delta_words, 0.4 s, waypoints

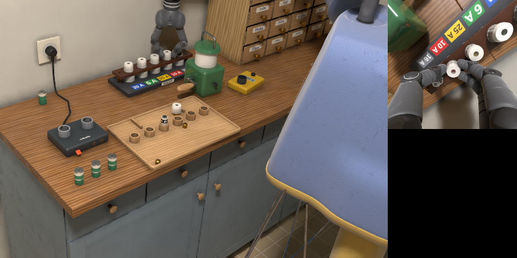R -18 869 1748, -1 100 -1, -100 -1 5, 22, tips 0 -23 176, 15 20 178, -15 23 178. Camera 1817, 5 57 82, 100 -9 0

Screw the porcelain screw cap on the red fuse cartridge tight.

R up 2 cw 1 open 2t500498500i500502500m500502500
